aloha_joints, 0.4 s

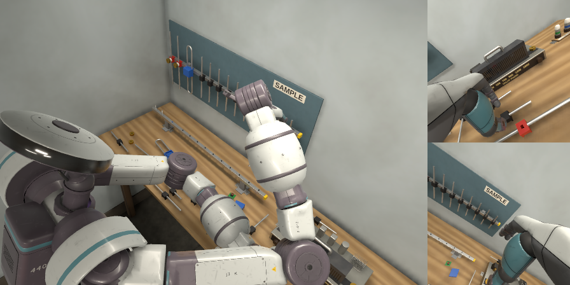R joints 108 40 -47 113 63 -112 55, 687 -157 509, 0 0 -100, 100 0 0, 119, tips 21 -14 152, 30 130 154, 6 130 155. L joints 92 -14 -94 86 30 -98 99, 556 -400 72, 3 0 -100, -100 -1 -3, 16, tips 21 -32 153, 23 -83 155, 9 -54 93. Torso joints 468. Base. Camera 10 -599 1211, 51 52 -68, 74 -68 4
[1.610, -0.247, -1.635, 1.508, 0.526, -1.703, 1.722, 0.13, 0.021, -0.032, 0.153, 0.023, -0.083, 0.155, 0.009, -0.054, 0.093, 1.885, 0.699, -0.814, 1.964, 1.107, -1.948, 0.953, 1.00, 0.021, -0.014, 0.152, 0.030, 0.130, 0.154, 0.006, 0.130, 0.155, 0.468, 0.000, 0.000, 0.000]

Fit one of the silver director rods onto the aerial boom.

[1.550, -0.241, -1.626, 1.482, 0.453, -1.689, 1.690, 0.14, 0.021, -0.032, 0.153, 0.022, -0.084, 0.155, 0.009, -0.054, 0.094, 1.884, 0.699, -0.814, 1.964, 1.106, -1.948, 0.953, 1.00, 0.021, -0.014, 0.152, 0.030, 0.130, 0.154, 0.006, 0.130, 0.155, 0.468, 0.000, 0.000, 0.000]
